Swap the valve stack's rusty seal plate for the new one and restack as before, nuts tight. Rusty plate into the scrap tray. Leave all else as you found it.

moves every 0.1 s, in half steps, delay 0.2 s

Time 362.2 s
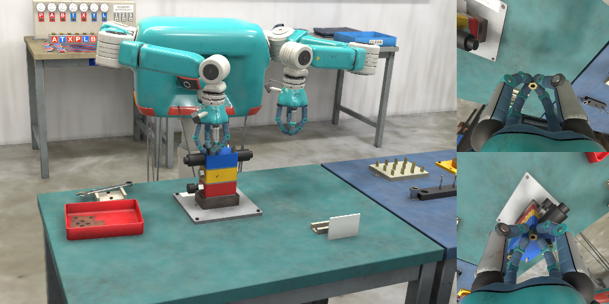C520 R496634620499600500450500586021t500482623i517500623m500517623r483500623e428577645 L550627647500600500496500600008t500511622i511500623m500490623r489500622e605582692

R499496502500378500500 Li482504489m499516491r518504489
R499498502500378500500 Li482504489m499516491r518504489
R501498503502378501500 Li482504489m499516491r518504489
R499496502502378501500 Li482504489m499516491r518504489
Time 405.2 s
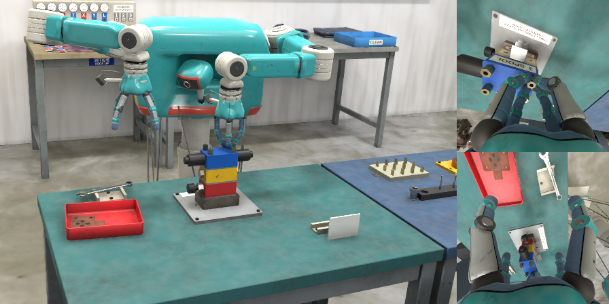C520 R446618623500600500559500580126t500427623i573500623m500573623r427500623e379565654 L506634634500600500519500598003t500507625i511500625m500491625r493500624e567584672

L495502506504608502500t500468470i452500446m500544449r539500454
L491504509504608500500m500543450e497500501
L498496504500500500500t500470472i449500444m500541451r535500457
Li445500442m500540453r532500459
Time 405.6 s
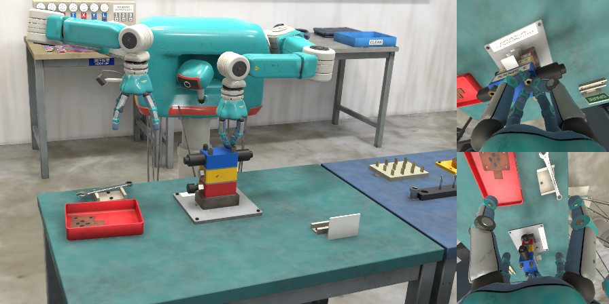C520 R446618623500600500559500580126t500427623i573500623m500573623r427500623e379566654 L507634632499600500573501568000t500504622i515500627m500495623r501500620e568584672

L497498507500502500500m500540454
hold
hold
Lt500469471
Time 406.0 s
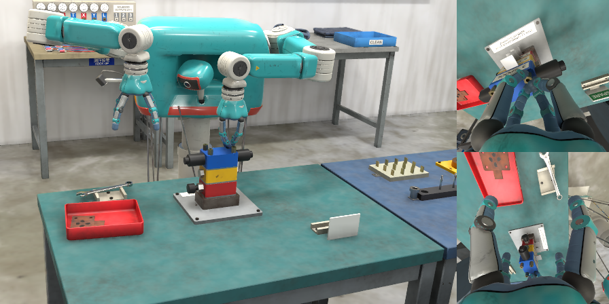C520 R446618623500600500559500580126t500427623i573500623m500573623r427500623e379565654 L508633632499600500573501568000t500504622i517500628m500495622r502500620e568584672

hold
hold
hold
hold
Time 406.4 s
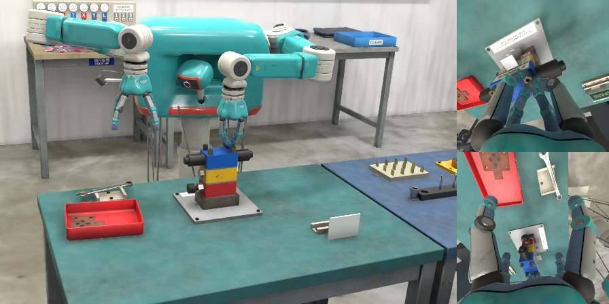C520 R446618623500600500559500580126t500427623i573500623m500573623r427500623e379565654 L508633632499600500573501568000t500504622i518500628m500495622r502500620e568584672

Li445500441
hold
hold
hold
